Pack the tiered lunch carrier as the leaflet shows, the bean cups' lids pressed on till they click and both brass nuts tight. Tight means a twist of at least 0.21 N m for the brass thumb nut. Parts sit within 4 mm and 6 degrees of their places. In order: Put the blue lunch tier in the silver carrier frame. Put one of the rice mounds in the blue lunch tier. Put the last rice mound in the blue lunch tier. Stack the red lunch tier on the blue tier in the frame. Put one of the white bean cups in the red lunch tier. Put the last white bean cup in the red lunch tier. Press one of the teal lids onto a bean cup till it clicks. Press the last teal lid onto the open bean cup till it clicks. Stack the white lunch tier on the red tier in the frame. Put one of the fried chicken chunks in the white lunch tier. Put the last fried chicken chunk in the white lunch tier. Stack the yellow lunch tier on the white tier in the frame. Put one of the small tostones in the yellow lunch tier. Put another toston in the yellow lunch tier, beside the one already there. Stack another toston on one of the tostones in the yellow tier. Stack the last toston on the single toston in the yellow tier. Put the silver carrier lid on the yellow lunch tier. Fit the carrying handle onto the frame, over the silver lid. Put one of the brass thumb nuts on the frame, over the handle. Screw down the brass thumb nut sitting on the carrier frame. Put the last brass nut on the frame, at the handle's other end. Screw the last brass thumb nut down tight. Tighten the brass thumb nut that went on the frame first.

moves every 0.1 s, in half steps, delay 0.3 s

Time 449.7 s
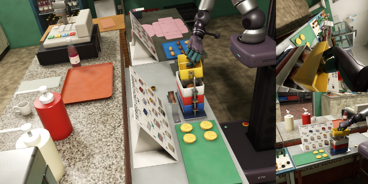C534 R546653524449584484506485401000t517540624i529552625m505552625r490543556l478542551e602561623

Rt502529485i494482492m500484490
hold
Ri498480491m500486491
Rt501528485i500478489
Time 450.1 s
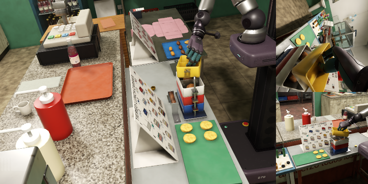C534 R546653524449584484506485401000t518541623i524556626m505550625r490543556l478542551e602561623

hold
Rt498529485i499479490m500488492
Ri497483492
hold
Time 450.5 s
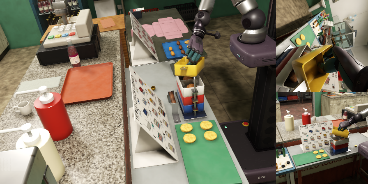C534 R546654525449584484506485401000t519542623i520555626m505548624r490543556l478542551e602561623

Rt496529485
Ri500478489m500489493
Rt495528486i501476488m500491495
Rt494528485i500478489
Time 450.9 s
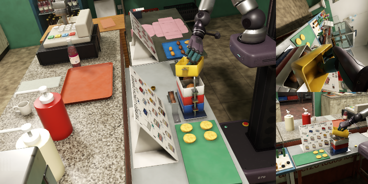C534 R546654525449584484506485401000t519542623i518554625m505548623r490543556l478542551e602561623

R501496501503498500500t492529484i497484492m500490494
R499492501507498499500t492530484i497486494
R497492500514494498500
R499492499521492497500
